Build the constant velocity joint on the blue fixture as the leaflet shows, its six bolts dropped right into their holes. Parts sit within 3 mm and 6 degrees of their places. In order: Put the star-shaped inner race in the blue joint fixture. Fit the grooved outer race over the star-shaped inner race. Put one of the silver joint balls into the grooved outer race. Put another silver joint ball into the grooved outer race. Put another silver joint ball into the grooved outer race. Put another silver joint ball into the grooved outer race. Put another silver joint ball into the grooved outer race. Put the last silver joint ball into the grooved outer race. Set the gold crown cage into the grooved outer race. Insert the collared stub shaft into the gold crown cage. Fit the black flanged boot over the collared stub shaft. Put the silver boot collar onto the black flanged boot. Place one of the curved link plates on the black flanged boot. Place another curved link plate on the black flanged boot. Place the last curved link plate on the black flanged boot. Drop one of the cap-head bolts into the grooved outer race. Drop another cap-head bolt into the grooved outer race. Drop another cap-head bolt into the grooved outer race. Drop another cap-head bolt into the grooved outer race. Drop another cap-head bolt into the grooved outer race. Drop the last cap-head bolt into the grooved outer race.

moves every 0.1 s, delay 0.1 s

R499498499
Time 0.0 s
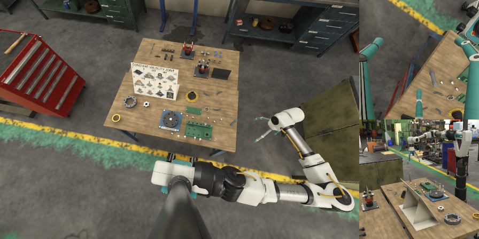C569 R647738318500600500402500519175t500404700i583548700m417548700e643652226 E510569

B499502504
B497507514
B493513528
B489520542
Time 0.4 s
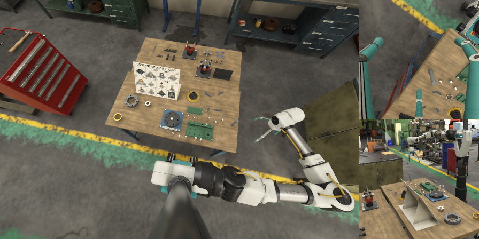C569 R645739318499600500402499519175t500404700i583548700m417548700e641652227 E510569

B486525553
R494497500 B483529562
B481532569
B480533573
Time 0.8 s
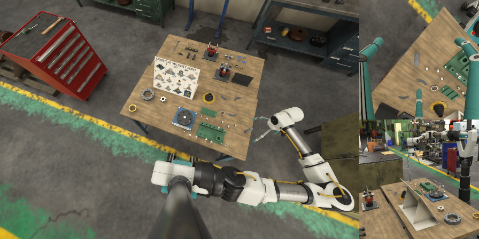C569 R645738318500600500402500519175t500404700i583548700m417548700e641652227 E510569

B480533574
B481532572
B482530567
B484526560
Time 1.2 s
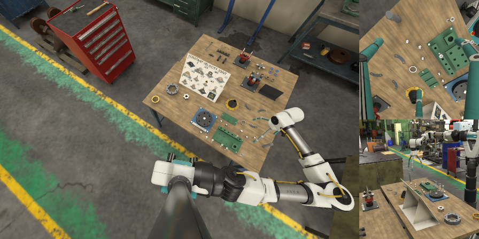C569 R647738317500600500402500519175t500404700i583548700m417548700e644652226 E510569

B487522550
B490517537
B494511523
B498505511
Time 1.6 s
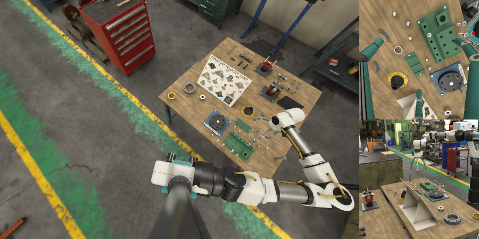C569 R649738317500600500402500519175t500404700i583548700m417548700e646652226 E510569

B501504509
B503508518
B504514533
B505520546
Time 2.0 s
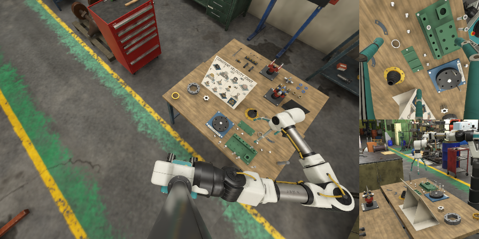C569 R646739318499600500402499519175t500404700i583548700m417548700e641652228 E510569

B506526557
B508529565
B508531571
B508531574
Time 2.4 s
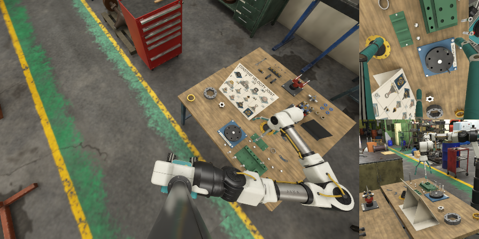C569 R645738318500600500402500519175t500404700i583548700m417548700e642652227 E510569

B508531573
B507529570
B507527565
B506523557
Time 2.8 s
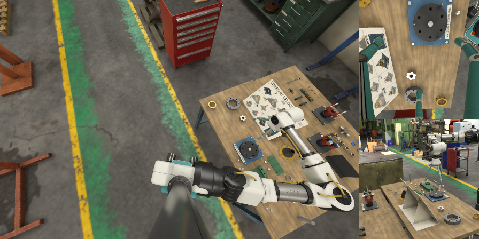C569 R647738317500600500402500519175t500404700i583548700m417548700e644652226 E510569

B505519546
B504514533
B502508519
hold
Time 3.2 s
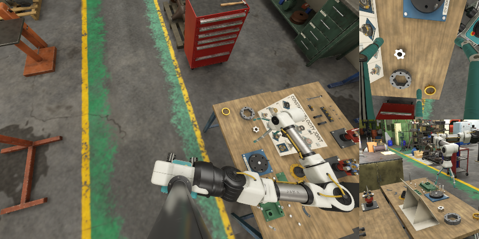C569 R649738317500600500402500519175t500404700i583548700m417548700e646652225 E510569

hold
hold
hold
hold
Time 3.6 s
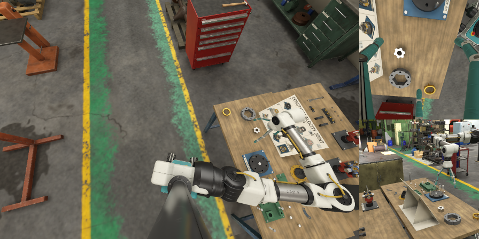C569 R648739317500600500402500519175t500404700i583548700m417548700e643652226 E510569

hold
hold
hold
hold
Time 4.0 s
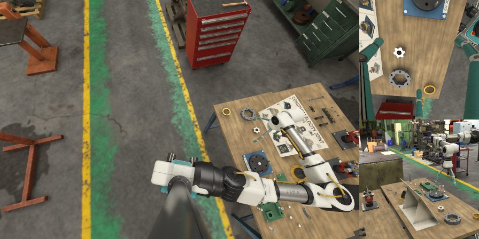C569 R647738318500600500402500519175t500404700i583548700m417548700e643652226 E510569

hold
E496499
E480497
E453493
E422489
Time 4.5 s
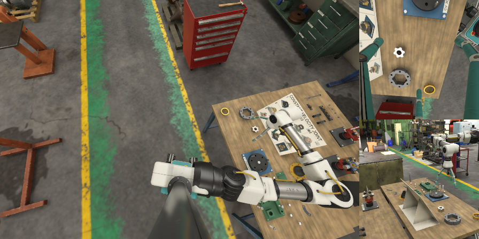C568 R641739328500600500401500511175t500404700i583548700m417548700e644652237 E506568

E392484
E367480
E349478
E341477
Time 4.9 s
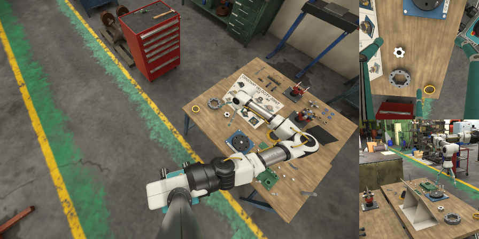C564 R576740385500600500408500460175t500404700i583548700m417548700e624653307 E476564

E341477
E351478
E370480
E396484
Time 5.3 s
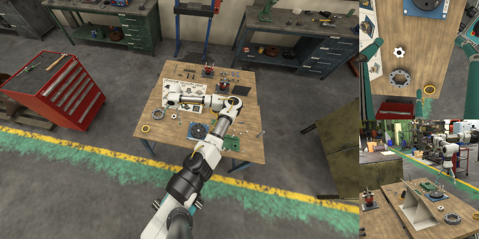C559 R468741399500600500452500412175t500404700i583548700m417548700e554655367 E438558

E428489
hold
hold
hold
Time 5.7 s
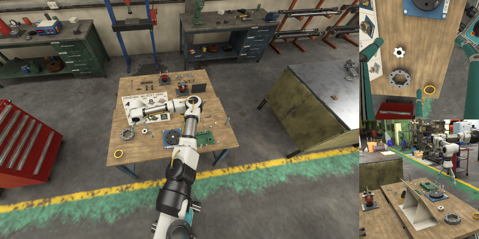C557 R429742386500600500474500403175t500404700i583548700m417548700e519656375 E424556

hold
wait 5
R501498498e501503500
Re501506500
Re501509500
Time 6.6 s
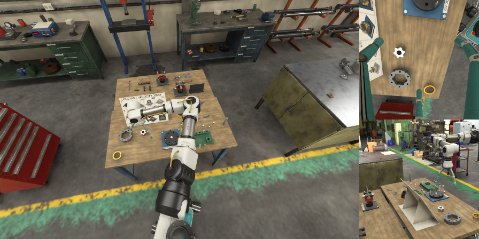C557 R428741385500600500475500403175t500404700i583548700m417548700e519656375 E424556

R501497499e502511500
Re502513500
Re502515500
Re501517500
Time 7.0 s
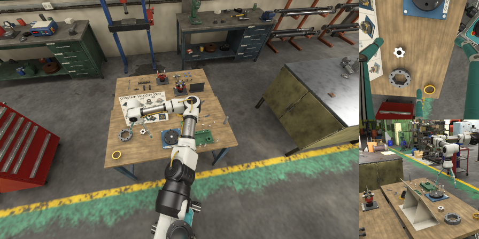C557 R428737385500600500475500403175t500404700i583548700m417548700e519655375 E424556

Re501519500
Re501521500
Re501522500
Re500523500
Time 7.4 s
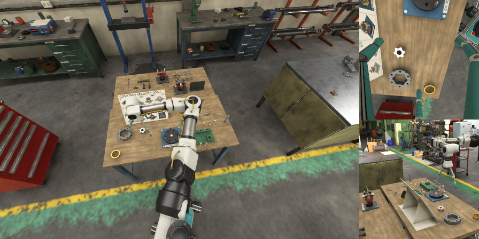C557 R428730385500600500475500403175t500404700i583548700m417548700e520655375 E424556

Re500523500
Re499523500
Re499523500
Re499524500
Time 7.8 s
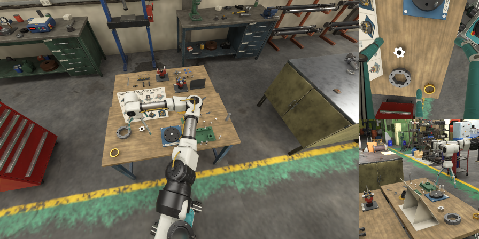C557 R429722385500600500475500403175t500404700i583548700m417548700e521654375 E424556

Re498525500
Re497526501
Re497526501
Re496526501
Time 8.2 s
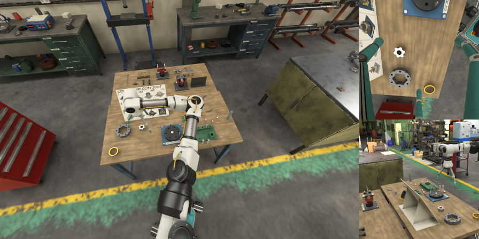C557 R431714385500600500475500403175t500404700i583548700m417548700e522654375 E424556

Re496526501
Re495526501
Re495526501
R500499498e494526501
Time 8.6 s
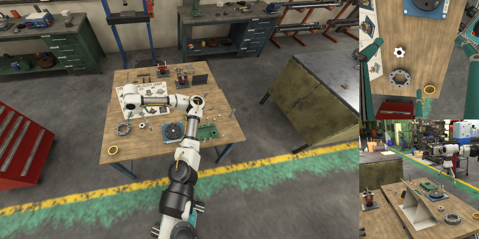C557 R434705384500600500475500403175t500404700i583548700m417548700e523654374 E424556

Re493526502
Re493526502
Re494523501
Re495518501
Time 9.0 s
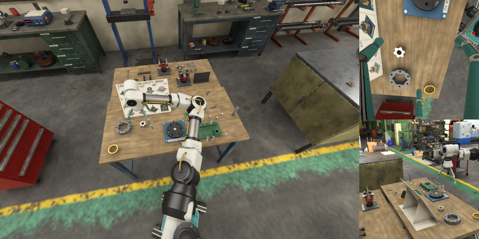C557 R438697383500600500475500403175t500404700i583548700m417548700e525654374 E424556

R501499499e496514501
Re498510501
hold
hold
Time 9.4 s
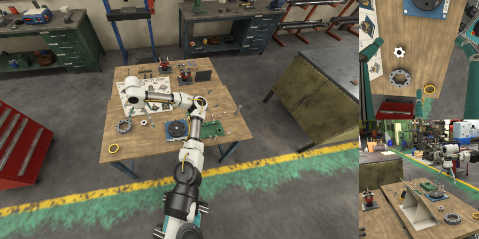C557 R441692382500600500475500403175t500404700i583548700m417548700e527653374 E424556

hold
hold
R496506502500499500500t500505500i496498500m504498500
R490514506500498500500t500510500i491495500m509495500
R483526512500496500500t500512500i490494500m510494500
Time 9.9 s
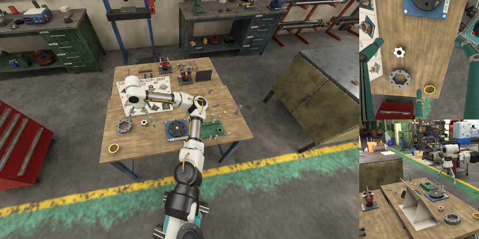C557 R441693383500600500475500403172t500408700i580546700m420546700e526653374 E424556

R476535517500495500500t500511500i491495500m509494500
R472542521500494500500t500511500i491495500m509495500
R469545524501494500500t500511500i491495500m510495500
R468547525501493500500t500511500i491495500m510495500
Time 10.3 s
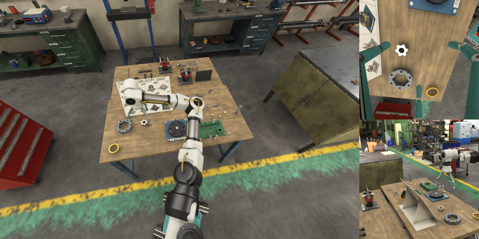C557 R433704388500600499481499402141t500424700i567539700m433538700e519658375 E424556

R468548524501493501500t500511500i490494500m509494500
R470547522501493501500t500511500i490494500m509494500
R473545520501494501500t500511500i490494500m510494500
R480538515501495500500t500511500i490494500m510495500
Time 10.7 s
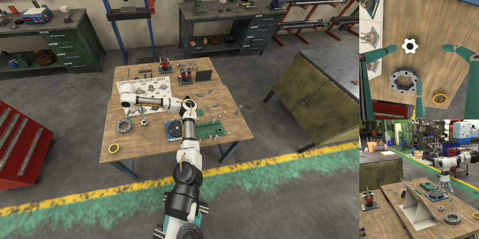C557 R423720396500600499488499401111t500439700i554531700m446531700e510664375 E424556

R487530510t500511500i490494500m510495500
R494518505t500512500i490494500m510494500
R498509501501499501500t500512500i490494500m510494500
R500502499t500501500i497498500m504498500
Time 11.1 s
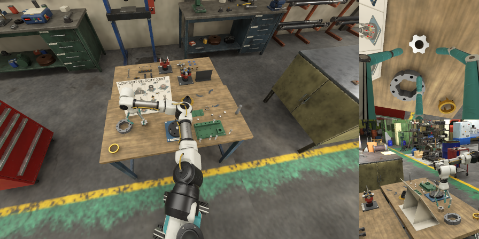C557 R419730400501600499492500400080t500455700i541523700m459524700e507667374 E424556

Rt500511498i486492498m514492498
Rt500503500i498499500m502499500
Rt500506499i493496499m507496499
Rt500498501i502501501m498501501
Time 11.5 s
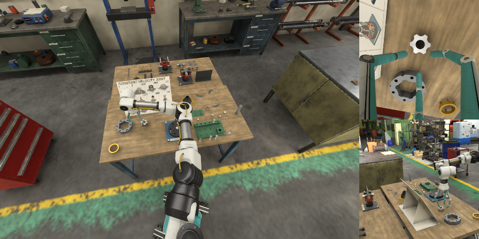C557 R418730400500600500492500400062t500463699i532518699m468519699e507667374 E424556

Ri501501500
R501497497
hold
hold
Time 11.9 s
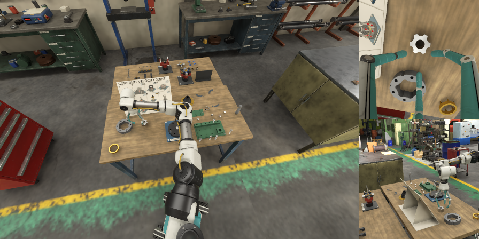C557 R418730400500600500492500400064t500461700i533519699m467519700e507667375 E424556

hold
hold
R504492500500501500500
R509487502500502500500
R518485505500503500500
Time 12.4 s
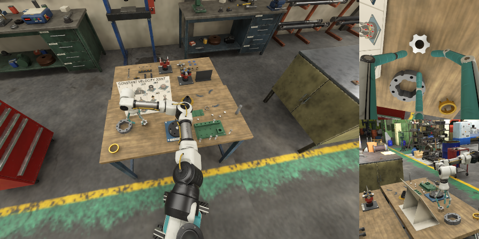C557 R419728400500600500491500400064t500461700i533519699m467519700e508667375 E424556

R524489507500504500500
R523497507500504500500
R516505505500503500500
R509506502
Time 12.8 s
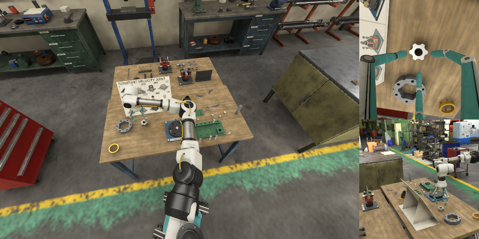C557 R426727403500600500487500401064t500461700i533519699m467519700e514664375 E424556

hold
hold
hold
hold
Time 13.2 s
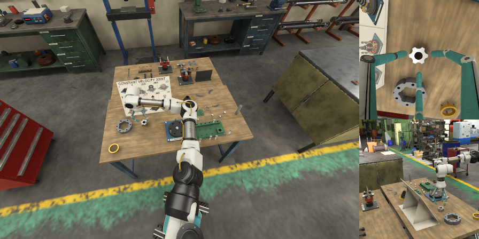C557 R427728403500600500487500401064t500461700i533519699m467519700e515663375 E424556

R500507499
R500515500
R500523501
R500526501
R500525500
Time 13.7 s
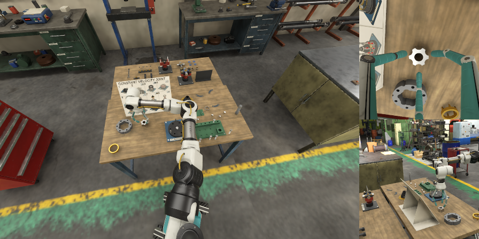C557 R427733403500600500487500401064t500461700i533519699m467519700e515664375 E424556

R500521499
R500513499
hold
hold
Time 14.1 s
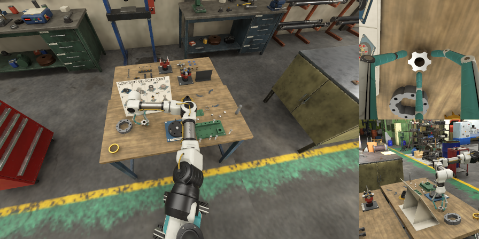C557 R426740404500600500487500401064t500461700i533519699m467519700e514666375 E424556

Rt500503500i498499500m503498500
Rt500509500i493496500m508495500
Rt500513500i490494501m511494500
Rt500506499i490494500m505497499
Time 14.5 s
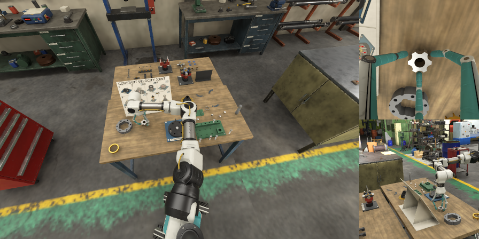C557 R426741404500600500487500401052t500468700i529517699m473516700e514666375 E424556

Rt500505500i496497500m504498500
Rt500503499i497498499m504497499
Rt500511497i488493496m514492496
Rt500517495i479488492m522487492
Rt500515496
Rt500515496i479488493m522487493
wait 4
R508491497500503500500
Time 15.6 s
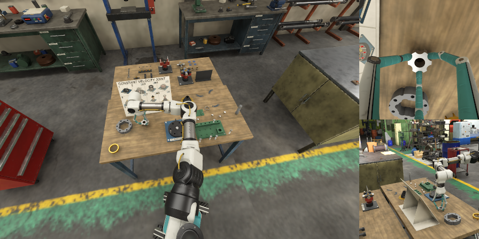C557 R426741404500600500487500401038t500476699i523513699m478513699e515666375 E424556

R517484494500506500500
R535479490500512500500i480489493m521489493
R550477486500517500500
R562480483500520500500
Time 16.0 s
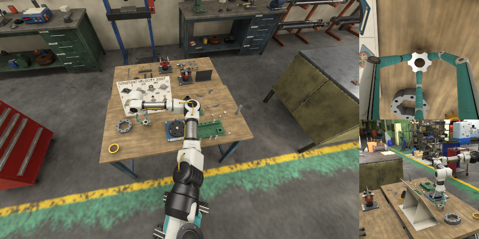C557 R435736401500600500476500403038t500476699i523513699m478513699e524659374 E424556

R568482481500522500500
R570484480500523500500e559448478
R571484480499524500500t500513496i481489494
R571485480499524499500
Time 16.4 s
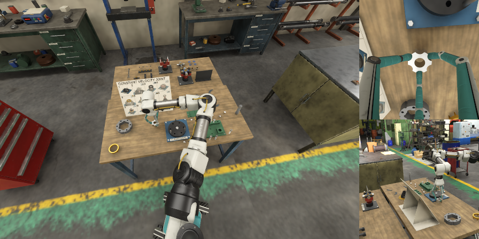C557 R457731395500600501453500412038t500476699i523513699m478513699e544641367 E424556

R571485481499523499500
R570487481499523499500t500514496i479489493
R566489482499521499500
R553496485500517500500
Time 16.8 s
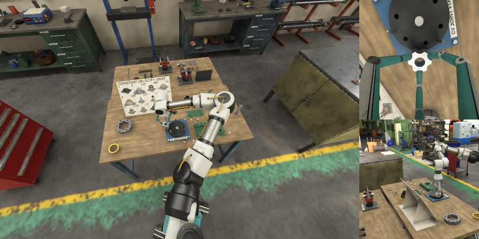C557 R479728390500600500432500427038t500476698i523513699m478513699e560626355 E424556

R538502489500512500500m521487492
R522504493500507500500
hold
hold
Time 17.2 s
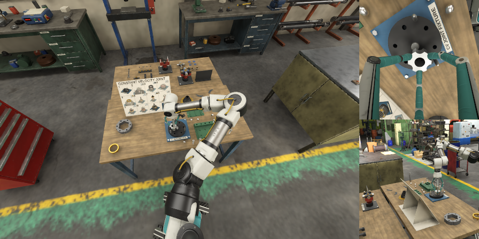C557 R488729387500600500424500435038t500476698i523513699m478513699e565621349 E424556

hold
hold
R503491499
R506486499500501500500e505502496
R514485501
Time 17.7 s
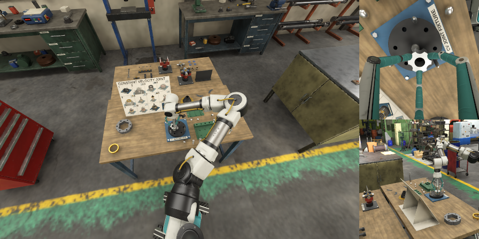C557 R489728387500600500424500435038t500476698i523513699m478513699e566621348 E424556

R520489501500502501500
R519498502
R514506501
R508507499500501500500
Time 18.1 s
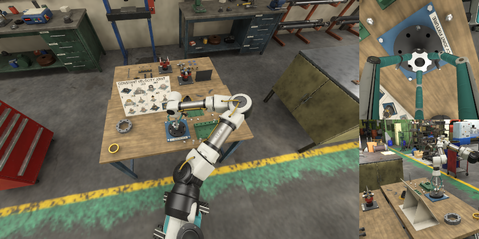C557 R494726388499600500423499436038t500476698i523513699m478513699e569620344 E424556

R503504499
hold
hold
hold
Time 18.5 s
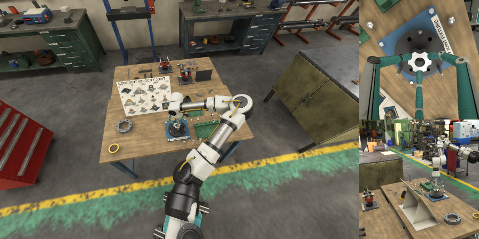C557 R495728388500600500423500437038t500476698i523513699m478513699e570620344 E424556

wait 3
R500498499
hold
hold
R500499499
R500501499
R500503499
R500504499
